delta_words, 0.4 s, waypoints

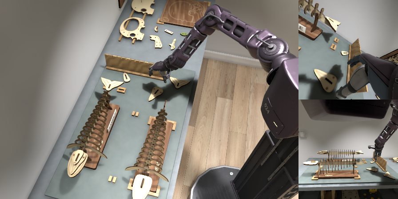R 48 1152 965, 1 100 0, -82 1 57, 74, tips 12 -4 105, 20 83 105, 5 82 105, -8 34 56, -18 33 50. Base. Camera 1289, 0 81 58, 100 0 0

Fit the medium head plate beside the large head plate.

R right 1 down 61 tipaway 0 open 1t500500500i500500500m500499500r500500500l501500500 B500500500
